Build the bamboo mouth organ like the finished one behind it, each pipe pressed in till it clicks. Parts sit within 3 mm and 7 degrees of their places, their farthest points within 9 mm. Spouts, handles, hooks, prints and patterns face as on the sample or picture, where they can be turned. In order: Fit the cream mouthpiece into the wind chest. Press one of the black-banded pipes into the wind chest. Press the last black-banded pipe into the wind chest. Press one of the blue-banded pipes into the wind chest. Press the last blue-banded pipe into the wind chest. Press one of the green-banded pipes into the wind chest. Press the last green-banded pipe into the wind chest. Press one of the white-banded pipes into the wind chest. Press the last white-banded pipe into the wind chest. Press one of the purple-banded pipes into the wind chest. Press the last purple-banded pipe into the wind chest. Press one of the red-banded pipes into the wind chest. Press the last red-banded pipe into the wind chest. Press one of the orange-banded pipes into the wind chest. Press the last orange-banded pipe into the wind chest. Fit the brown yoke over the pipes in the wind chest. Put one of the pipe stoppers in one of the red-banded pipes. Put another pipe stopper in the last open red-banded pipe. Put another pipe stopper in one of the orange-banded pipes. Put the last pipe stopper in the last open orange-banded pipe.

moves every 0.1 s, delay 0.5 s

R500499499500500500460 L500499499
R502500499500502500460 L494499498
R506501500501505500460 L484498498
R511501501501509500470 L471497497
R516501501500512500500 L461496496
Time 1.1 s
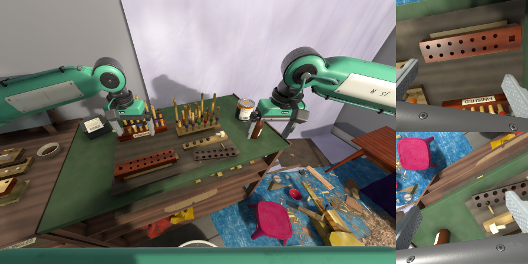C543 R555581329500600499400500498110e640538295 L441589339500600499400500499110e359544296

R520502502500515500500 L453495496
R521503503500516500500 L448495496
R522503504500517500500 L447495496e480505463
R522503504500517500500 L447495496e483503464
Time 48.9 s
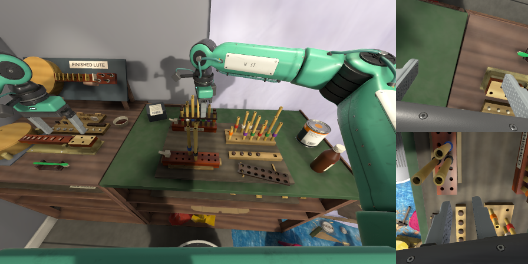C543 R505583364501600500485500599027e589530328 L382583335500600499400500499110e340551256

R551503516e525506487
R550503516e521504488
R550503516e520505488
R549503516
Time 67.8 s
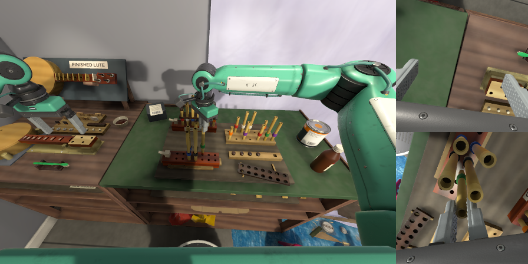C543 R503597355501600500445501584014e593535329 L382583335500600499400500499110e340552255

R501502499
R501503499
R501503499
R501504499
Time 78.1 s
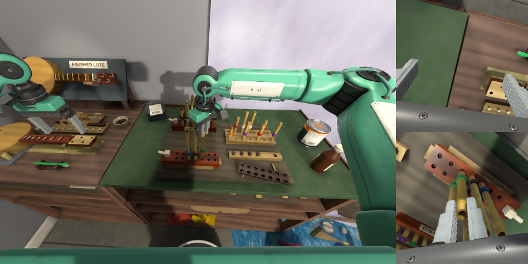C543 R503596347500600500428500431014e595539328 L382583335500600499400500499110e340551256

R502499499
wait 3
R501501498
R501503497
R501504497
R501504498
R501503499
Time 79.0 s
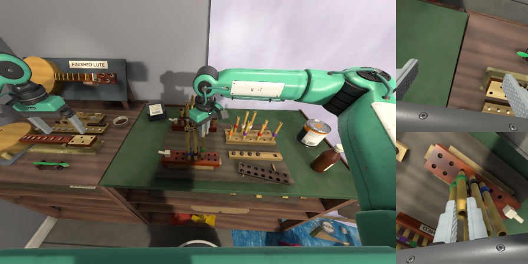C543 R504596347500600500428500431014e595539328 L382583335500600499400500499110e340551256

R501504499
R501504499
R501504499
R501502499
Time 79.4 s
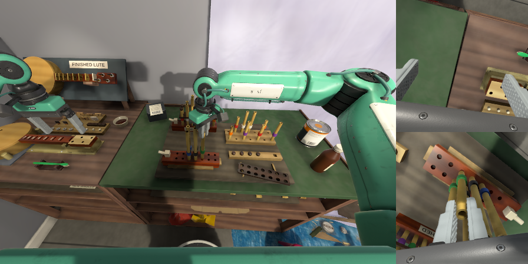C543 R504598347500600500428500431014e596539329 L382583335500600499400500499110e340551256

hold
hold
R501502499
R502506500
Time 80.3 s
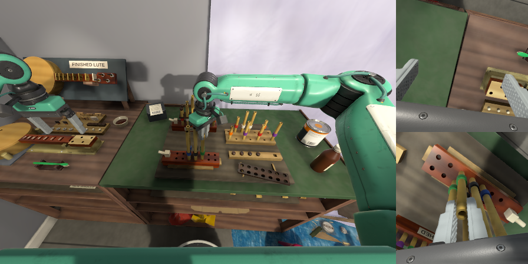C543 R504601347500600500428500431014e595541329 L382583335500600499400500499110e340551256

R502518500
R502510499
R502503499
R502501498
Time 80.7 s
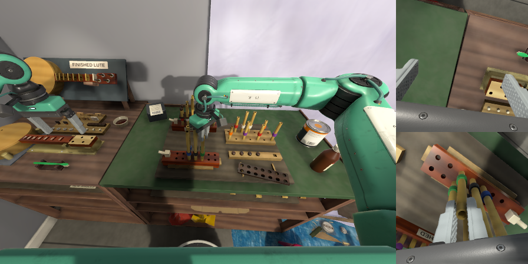C543 R503603348499600501428500431014e595543330 L382583335500600499400500499110e340552256

R502501498
hold
hold
R502500498499500499514
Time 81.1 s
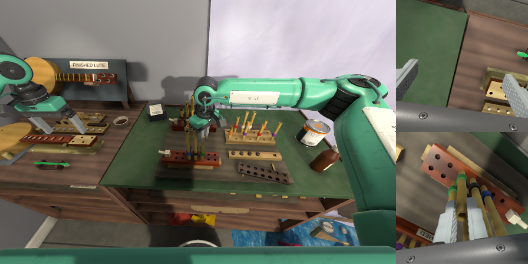C543 R503604348499600501428500431014e596543330 L382583336500600499400500499110e340552257

hold
R501499499
R501496499
R501488498
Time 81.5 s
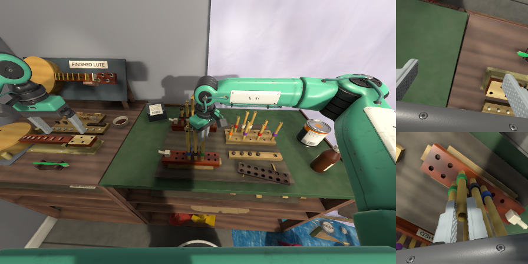C543 R504603347499600501428500431014e596543329 L382583335500600499400500499110e340551256

R502482498
R504480501500501500500
R507482504500502500500
R513483509500507501500
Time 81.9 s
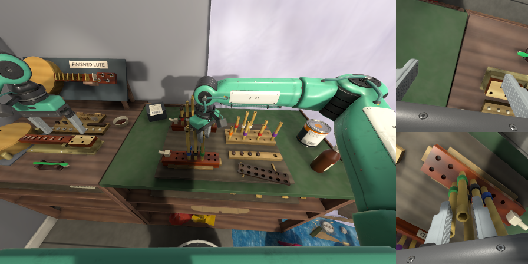C543 R504604347500600500428500431028e596543329 L382583335500600499400500499110e340551256

R520484514500513501500e513491493
R526485518500517500500
R529487520500518500500
R530489522500518500500
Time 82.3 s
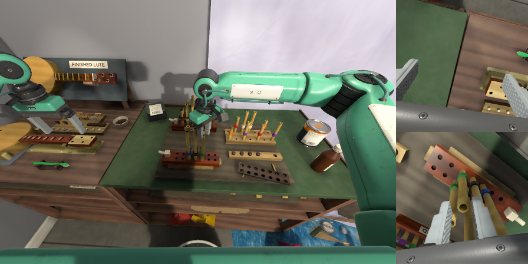C543 R504597347500600500427500431028e596540329 L382583335500600499400500499110e340551256

R529490523500518500500
R529493523500519500500
R529497524501519500500
R529501524501518500500
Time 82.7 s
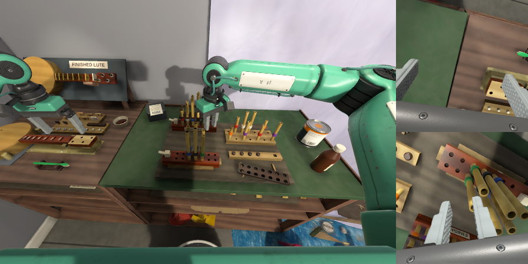C543 R512591354499600500417499445028e601536326 L382583335500600499400500499110e340551256

R529503525500519500500
R529504525500519499500e504501498
R529505525500518499500e503499498
R529505524501518500500e504502498
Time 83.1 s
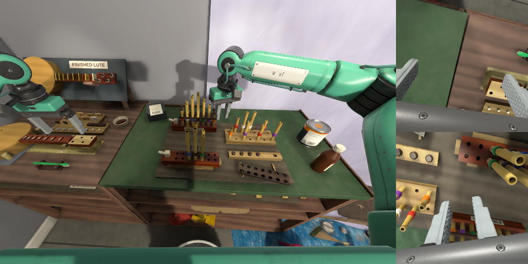C543 R524587364499600500405499470028e608536322 L382583335500600499400500499110e340552256

R529506524501519500500
R529507523500519500500
R529508523500518500500
R528510523501518500500
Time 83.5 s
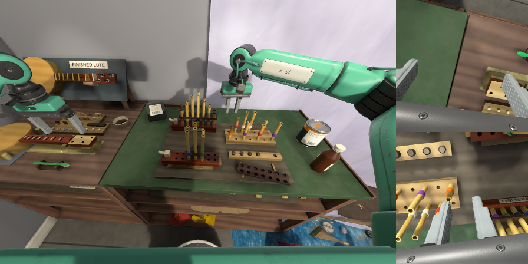C543 R536588376500600500400500498028e611537320 L381583335500600499400500499110e339552255

R527512523501518500500
R526515522500518500500
R525517520500518500500
R520520515501515500500
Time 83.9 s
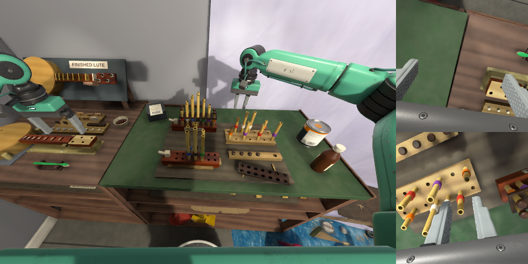C543 R548591387500600500404500527028e613538320 L381583335500600499400500499110e339552255

R514522510501512500500
R508522505
R503521501500502499500
R501518500
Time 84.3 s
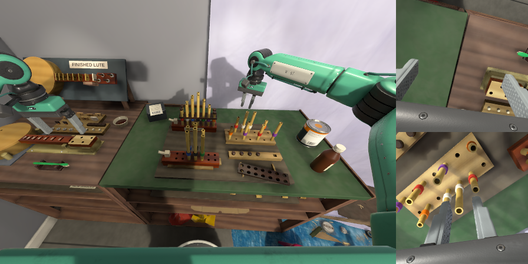C543 R560597398500600500415500552028e613542320 L381583335500600499400500499110e339552255

R500515499
R501508499
hold
hold
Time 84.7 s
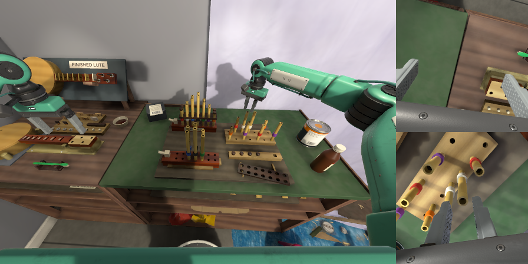C543 R566606403500600500425500566028e612546321 L381583335500600499400500499110e339552255

hold
R500499498500500500472
R500499499
hold
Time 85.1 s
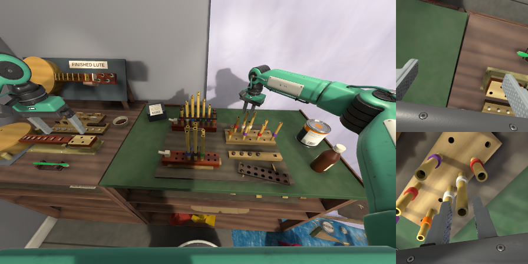C543 R566613403501600500425501566028e612549322 L381583335500600499400500499110e339552255

hold
hold
hold
R501498499
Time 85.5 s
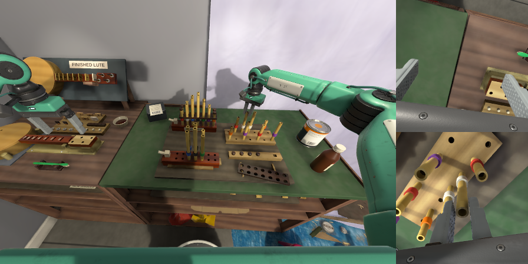C543 R566613403501600500425501566015e612549322 L381583335500600499400500499110e339552255

R501490499
R501481498
R499475494
R496471490
R490465484e502481495
R485460478
R480458475500503500500
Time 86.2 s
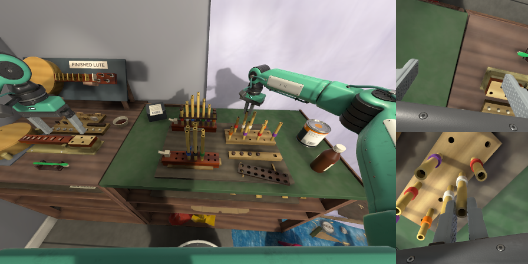C543 R566612403501600500425501566014e612549322 L381583335500600499400500499110e339552255

R476461475500507501500
R470470478500509501500
R464480481500510500500
R457490482499510500500
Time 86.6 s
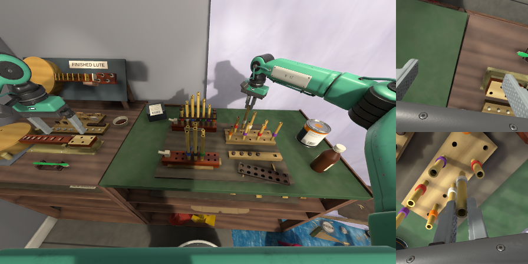C543 R563599400501600500425501566014e613542320 L381583335500600499400500499110e339552255

R451497482499511501500
R449500481500511501500e474493512
R450502481500511500500
R450503480500511500500
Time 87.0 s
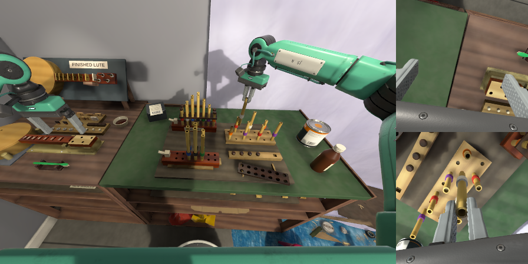C543 R552583390501600501431500573014e613534319 L381583335500600499400500499110e339552256

R450504481500511501500
R450504481501511501500
R450504481500511500500
R451505481500511500500e461495509
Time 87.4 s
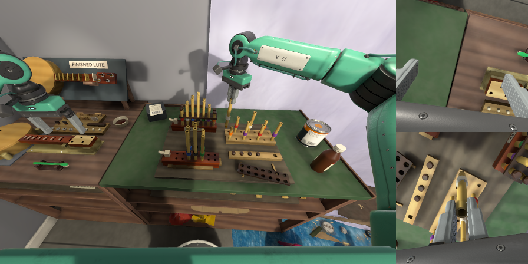C543 R532581382501600500444500583014e604531322 L382583335500600499400500499110e340552255

R451506480500511501500
R454507479500511501500
R460510479500510500500
R472514480501508500500
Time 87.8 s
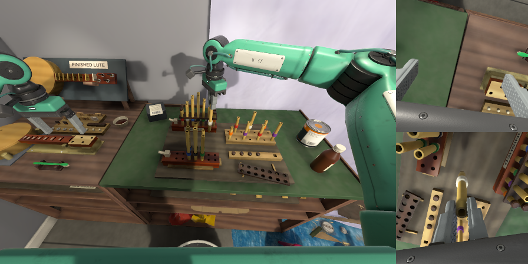C543 R510583374501600500459500591014e591529327 L382583335500600499400500499110e340552255

R483518482501507501500
R494523484500504501500
R501527487
R502524492
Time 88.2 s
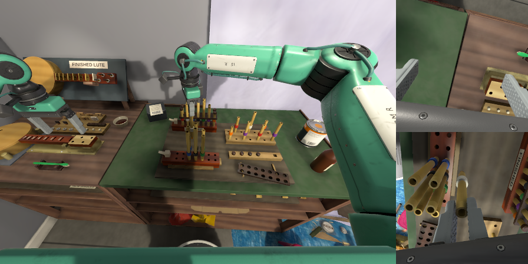C543 R488586365501600500475500597014e575528331 L382583335500600499400500499110e340552255

R502517497
R501508498
R501502498500501500500
hold
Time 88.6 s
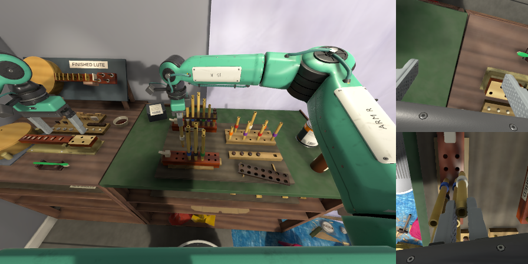C543 R479594358501600501485499599014e569530332 L382583335500600499400500499110e340551256

R502498499
hold
hold
R501500499
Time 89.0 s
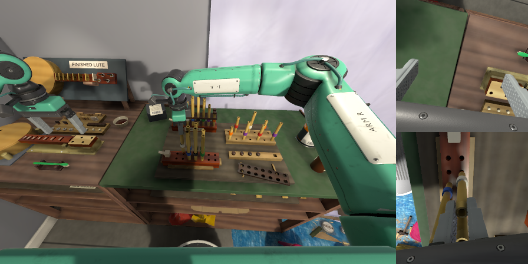C543 R480602356501600500485500599014e569534333 L382583335500600499400500499110e340551255

R501501499
R501502498
R502502498
R502503499
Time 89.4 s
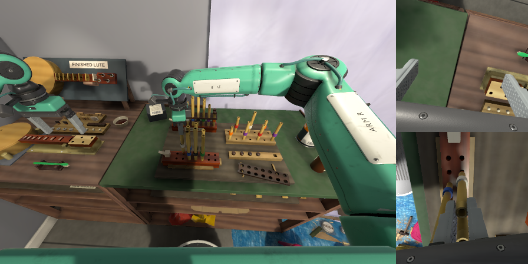C543 R480602356501600500485500599014e569534333 L382583335500600499400500499110e340551256

R501504499
R501505499
R501503499
R501501499
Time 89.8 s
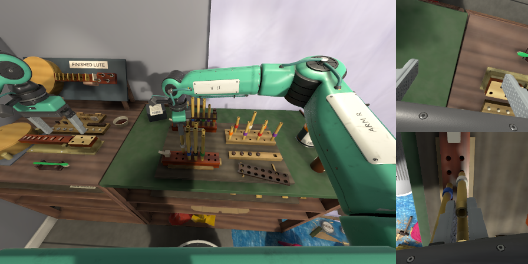C543 R480603356501600500485500599014e569534333 L382583335500600499400500499110e340551256

hold
hold
R501502499
R501505499
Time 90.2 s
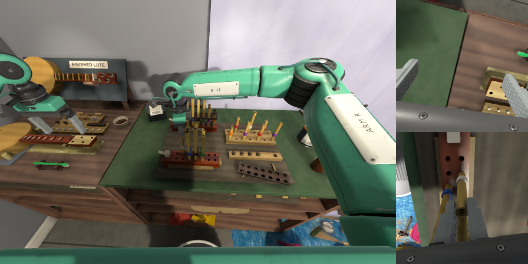C543 R480605356501600500485500599014e569535333 L382583335500600499400500499110e340551256

R501509500
R501511500
R501513499500500500500
R501518499
R502519500
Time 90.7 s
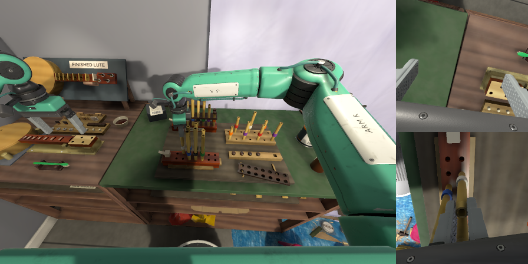C543 R480606356501600500485500599014e569536333 L382583335500600499400500499110e340551256

R502517500
R502509499499500499500
R502502499
R502501499
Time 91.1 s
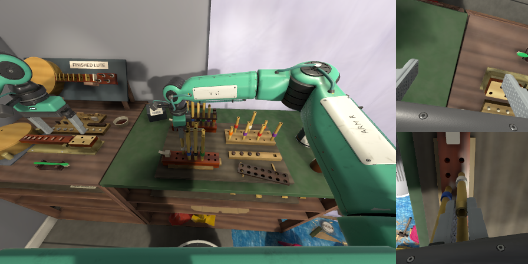C543 R479608357501600501485500599014e569538335 L382583335500600499400500499110e340552257

hold
hold
hold
hold
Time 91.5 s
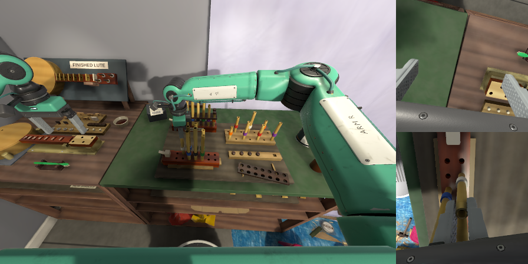C543 R479608357500600500485500599014e569538334 L382583336500600499400500499110e340552257

R502500499500500499513
hold
R502499499
R501495499
